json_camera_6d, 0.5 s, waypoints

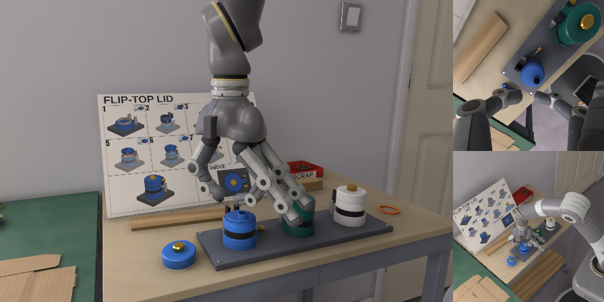R 5 85 539, 0 97 25, 85 13 -50, 20, tips 0 -23 158, 30 125 157, 0 20 161, -30 124 157. Base. Camera 303, 0 -97 -22
{"arm": {"position": [0.005, 0.085, 0.539], "rotation": [0.520, -0.210, 0.828, 0.854, 0.133, -0.503], "gripper": 0.020, "thumb": [0.000, -0.023, 0.158], "index": [0.030, 0.125, 0.157], "middle": [0.000, 0.020, 0.161], "ring": [-0.030, 0.124, 0.157]}, "base": [0.000, 0.000, 0.000]}

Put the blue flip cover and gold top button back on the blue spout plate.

{"arm": {"position": [-0.074, 0.130, 0.527], "rotation": [0.730, -0.215, 0.649, 0.683, 0.217, -0.697], "gripper": 0.020, "thumb": [0.000, -0.023, 0.158], "index": [0.030, 0.124, 0.158], "middle": [0.000, 0.020, 0.161], "ring": [-0.030, 0.124, 0.157]}, "base": [0.000, 0.000, 0.000]}
